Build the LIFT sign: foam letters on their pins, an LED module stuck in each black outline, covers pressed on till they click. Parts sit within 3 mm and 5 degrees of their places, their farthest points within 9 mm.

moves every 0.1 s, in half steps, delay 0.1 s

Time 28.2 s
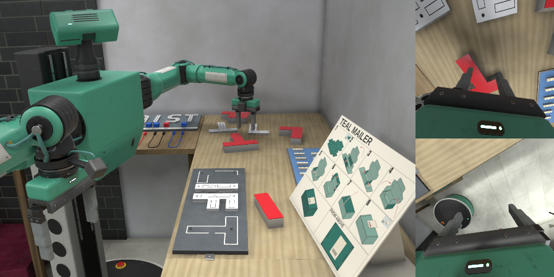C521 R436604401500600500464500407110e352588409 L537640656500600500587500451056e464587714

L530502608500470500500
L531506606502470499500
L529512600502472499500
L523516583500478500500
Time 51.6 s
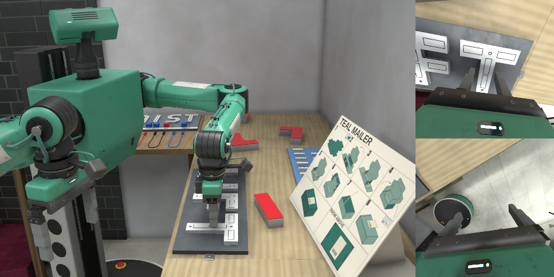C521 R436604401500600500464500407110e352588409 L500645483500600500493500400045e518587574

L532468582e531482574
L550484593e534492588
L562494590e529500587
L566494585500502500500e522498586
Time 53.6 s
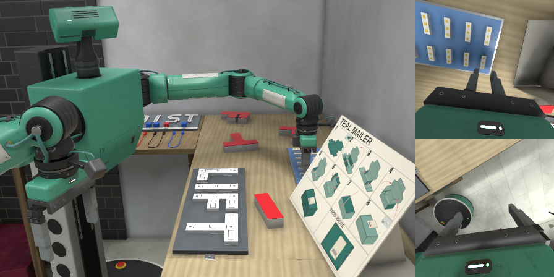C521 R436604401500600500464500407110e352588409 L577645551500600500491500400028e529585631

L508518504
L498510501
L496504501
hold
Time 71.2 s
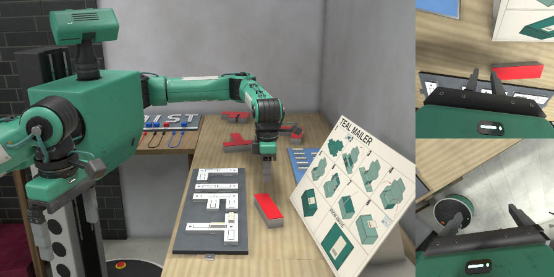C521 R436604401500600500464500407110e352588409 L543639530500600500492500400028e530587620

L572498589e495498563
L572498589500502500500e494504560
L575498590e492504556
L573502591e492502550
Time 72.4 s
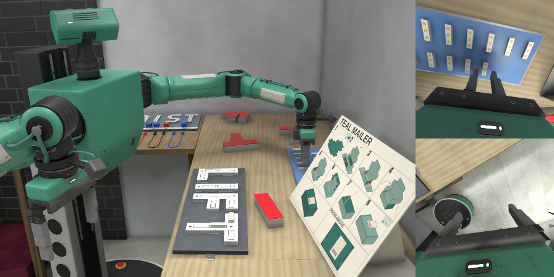C521 R436604401500600500464500407110e352588409 L582647576500600500491500400028e525589650

L498504501
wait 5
L498500501
hold
hold
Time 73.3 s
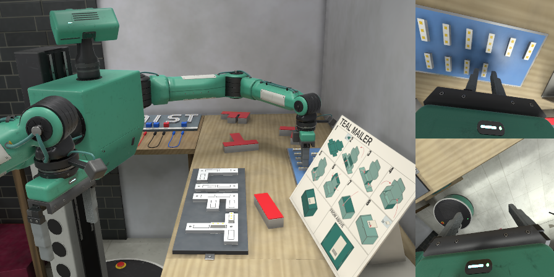C521 R436604401500600500464500407110e352588409 L581649575500600500491500400028e525590650

L498498501
hold
L499500503
L499512504500502500500
L500524506
L499526504
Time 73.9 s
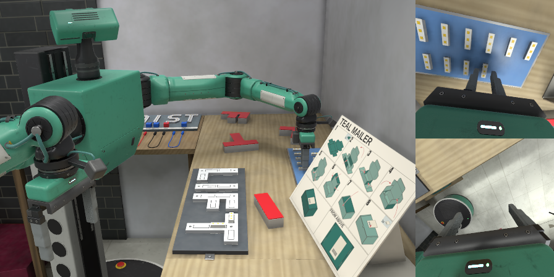C521 R436604401500600500464500407110e352588409 L581651575500600500491500400028e525591649

L499520503
hold
hold
L499498503500500500479
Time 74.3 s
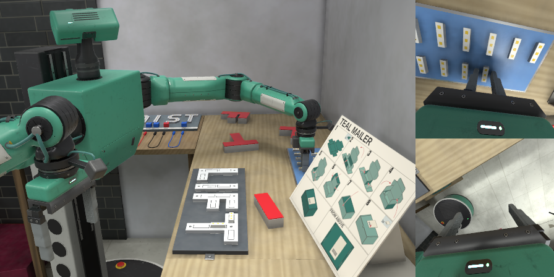C521 R436604401500600500464500407110e352588409 L581654575500600500490500400028e525593649

hold
hold
L499498503
hold
hold
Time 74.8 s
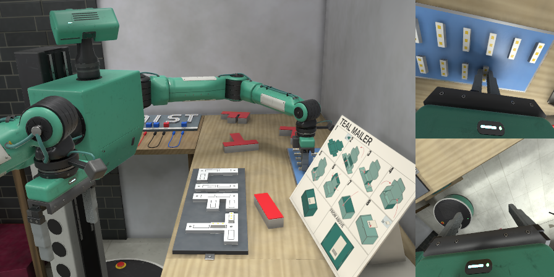C521 R436604401500600500464500407110e352588409 L581654576500600500490500400011e525593649

L499480503
L498462501
L491444493
L479438482e504470492
L455448459e505472485
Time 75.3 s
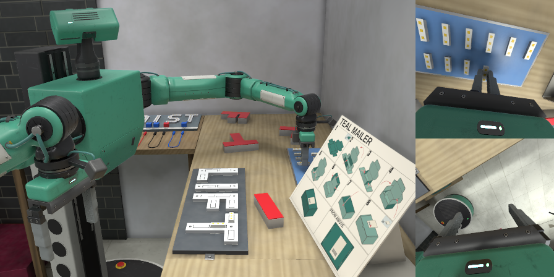C521 R436604401500600500464500407110e352588409 L581647575500600500490500400011e525590649

L435466436
L423482421
L420490420500498500500
L419496421e511500454
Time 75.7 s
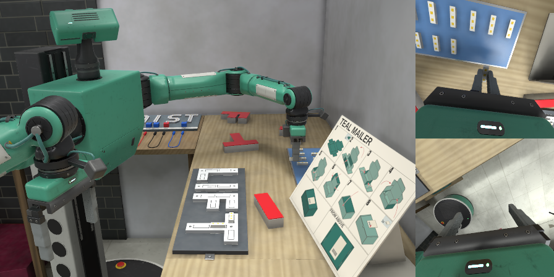C521 R436604401500600500464500407110e352588409 L569640562500600500490500400011e526586645

L419498421e509496448
L419498421e510500445
L419498421e509504435
L420498420e507502432
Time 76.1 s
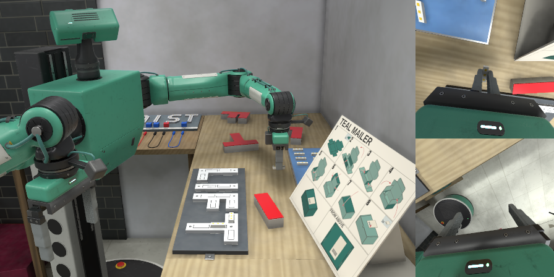C521 R436604401500600500464500407110e352588409 L549639543500600500491500400011e529586631

L420500420e505502430
L419498421e502500423
L419498421498498501500e499498420
L420498420
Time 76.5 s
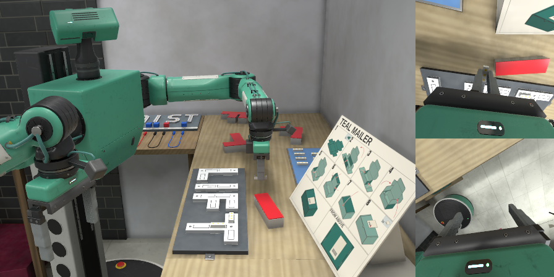C521 R436604401500600500464500407110e352588409 L535639527500600500491500400011e530586620

L420498420
L420498420
L419498421
L419498421e476498404
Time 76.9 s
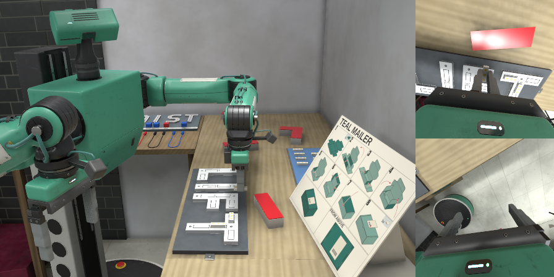C521 R436604401500600500464500407110e352588409 L518639509500600500492500400011e528586602

L420500420e473498406
L424506423500498500500e470502409
L428514430e466508417
L441518442
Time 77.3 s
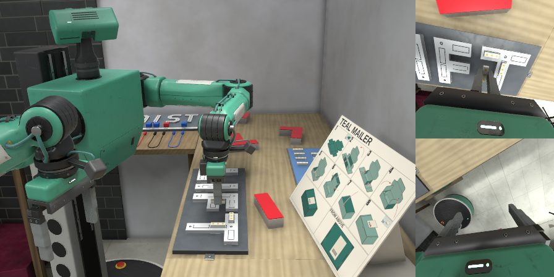C521 R436604401500600500464500407110e352588409 L501640492500600501493501400011e522586582

L455520457
L472520476
L488518491
L498512501
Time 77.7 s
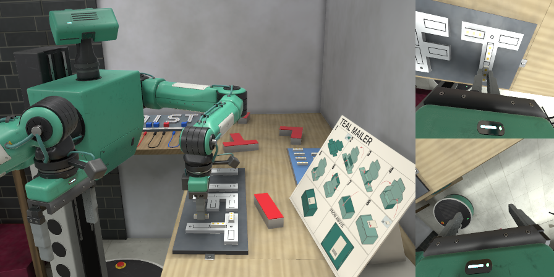C521 R436604401500600500464500407110e352588409 L491644482500600501493501400011e516588571

hold
hold
L499498503
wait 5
L499498504
hold
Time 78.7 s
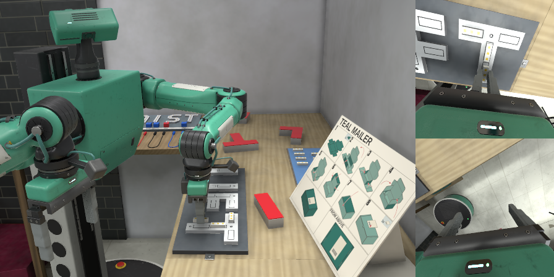C521 R436604401500600500464500407110e352588409 L491646482500600500493500400011e516589571

hold
hold
L496510501
L496520501
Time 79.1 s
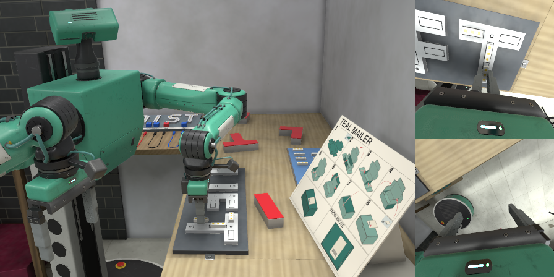C521 R436604401500600500464500407110e352588409 L491647482500600500493500400011e516590571

L496522501
L499516503
hold
hold
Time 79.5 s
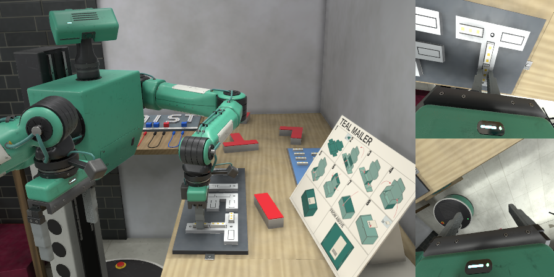C521 R436604401500600500464500407110e352588409 L490650482500600500493500400011e516592571

hold
L499500503497500499512
L499498503
L499498503500500500500
hold
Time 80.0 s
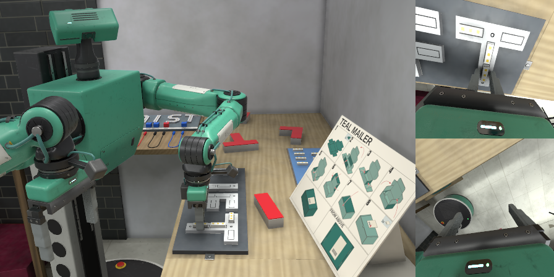C521 R436604401500600500464500407110e352588409 L490650482500600500493500400023e516592571

hold
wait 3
L499482503
L496464506
Re502498499 L478452521e505472507
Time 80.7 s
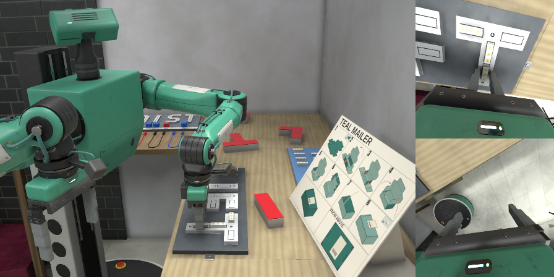C521 R436604401500600500464500407110e352588409 L490649482500600500493500400023e516591571

L462454541500500500505e513470519
L469464573
L494476596
L526488603500500500500
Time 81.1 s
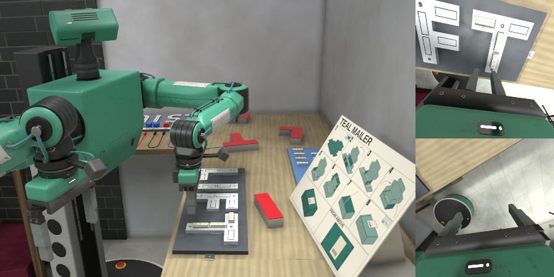C521 R435604401500600501464501407110e352588409 L485640490500600500493500400028e519586576

L552498598
L572502589
L582500581e521496594
L590500572500502500500
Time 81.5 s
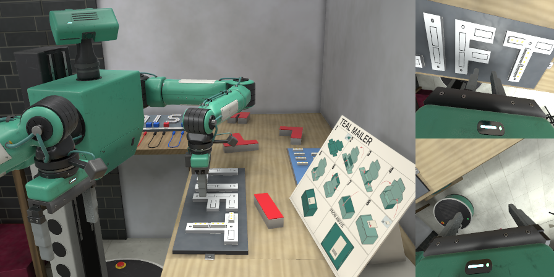C521 R436604401500600500464500407110e352588409 L494639510500600499493499400028e527586597

L592500567
L596500561
L599498556502500499500
L599498552
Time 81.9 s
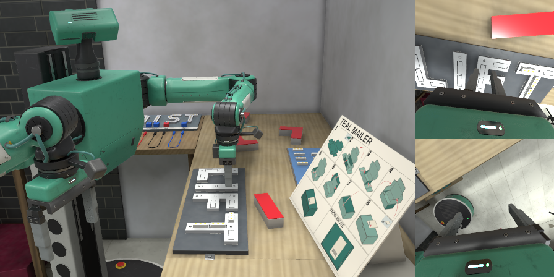C521 R436604401500600500464500407110e352588409 L514639524500600499492499400028e529586616

L600500549
L602500548500502500500e500498540
L603498546e497494529
L604498541e499496520
